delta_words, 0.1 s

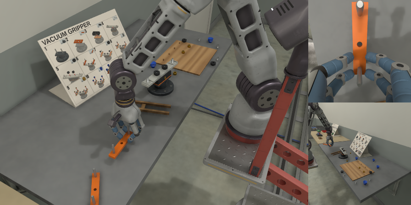R -92 692 641, 0 100 0, -90 0 43, 19, tips 19 -17 147, 18 18 146, -18 17 147, -18 -18 146. Base. Camera 750, 0 65 76, 100 0 0

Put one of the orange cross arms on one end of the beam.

R right 6 up 5 away 13 cw 6 close 15t500510496i500487495m500486494r500513495 B500500500
